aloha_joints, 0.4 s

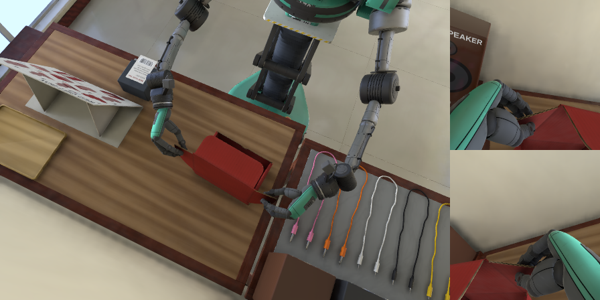R joints 51 32 -29 73 69 -39 43, 716 -168 188, 27 83 -50, 95 -30 2, 2, tips 15 35 124, 21 51 125, 4 54 125, -13 55 122, -28 55 109. L joints 64 22 -33 49 88 -45 16, 742 127 186, 10 -86 -49, -99 -11 -2, 5, tips 15 -35 124, 21 -56 125, 4 -54 125, -12 -52 122, -28 -56 109. Torso joints 246. Base. Camera 921 49 975, -32 -11 -94, -41 91 3
[1.109, 0.391, -0.575, 0.864, 1.536, -0.778, 0.283, 0.05, 0.015, -0.035, 0.124, 0.021, -0.056, 0.125, 0.004, -0.054, 0.125, -0.012, -0.052, 0.122, -0.028, -0.056, 0.109, 0.892, 0.556, -0.508, 1.266, 1.207, -0.687, 0.745, 0.03, 0.015, 0.035, 0.124, 0.021, 0.051, 0.125, 0.004, 0.054, 0.125, -0.013, 0.055, 0.122, -0.028, 0.055, 0.109, 0.246, 0.000, 0.000, 0.000]

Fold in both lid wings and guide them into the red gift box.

[1.106, 0.393, -0.577, 0.869, 1.532, -0.773, 0.292, 0.00, 0.015, -0.043, 0.123, 0.021, -0.051, 0.125, 0.004, -0.051, 0.125, -0.012, -0.050, 0.121, -0.028, -0.050, 0.109, 0.889, 0.558, -0.509, 1.274, 1.196, -0.685, 0.761, 0.00, 0.016, 0.045, 0.122, 0.020, 0.046, 0.124, 0.004, 0.051, 0.124, -0.013, 0.055, 0.121, -0.028, 0.050, 0.109, 0.246, 0.000, 0.000, 0.000]
